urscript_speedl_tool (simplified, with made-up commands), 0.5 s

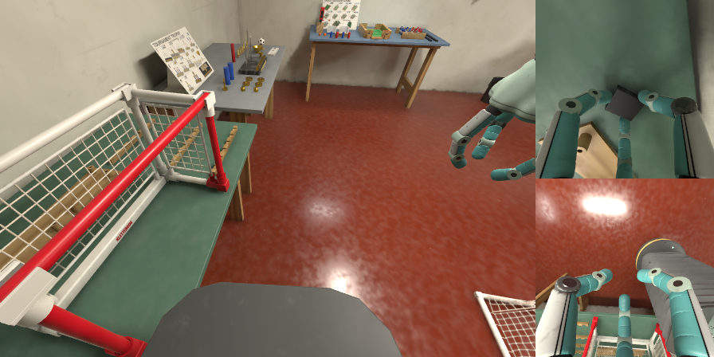R 350 232 280, 1 100 0, -57 0 -82, 41, tips 0 -29 147, 25 15 147, -25 14 146. L -793 539 185, 0 100 0, -100 0 4, 43, tips 0 30 146, 25 -14 146, -25 -15 146. Base. Head 3 44. Camera 556, 0 70 72, 100 0 0

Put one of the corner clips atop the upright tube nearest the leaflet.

right: speedl(in_tool([0.000, 0.000, 0.000, 0.00, 0.00, 0.00]), a=5)
right: rq_move(181)
right: set_thumb([0.000, 0.000, 0.000])
right: set_index([0.000, 0.000, 0.000])
right: set_middle([0.000, 0.000, 0.000])
left: speedl(in_tool([-0.029, -0.021, -0.160, 0.00, 0.00, 0.00]), a=5)
left: rq_move(204)
left: set_thumb([0.000, 0.000, 0.000])
left: set_index([0.000, 0.000, 0.000])
left: set_middle([0.000, 0.000, 0.000])
set_base([0.000, 0.000, 0.000])
set_head([0.00, 0.00])
